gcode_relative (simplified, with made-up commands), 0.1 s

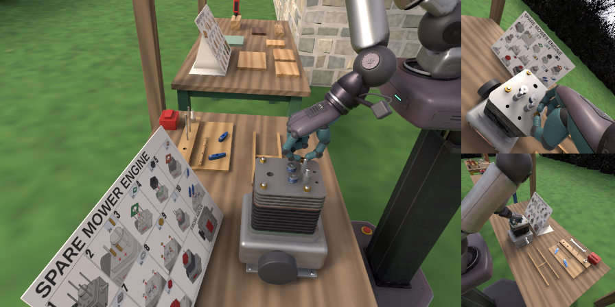R 396 242 222, 1 0 -100, 98 18 1, 2, tips 17 34 107, 18 57 108, 6 45 63, -10 43 56, -22 41 51. Base. Camera 532 787 628, 3 -81 -59, -100 -6 3

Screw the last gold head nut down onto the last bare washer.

G91 G1 X0.0 Y0.0 Z0.0 A0.0 B0.0 C0.0 S0.0
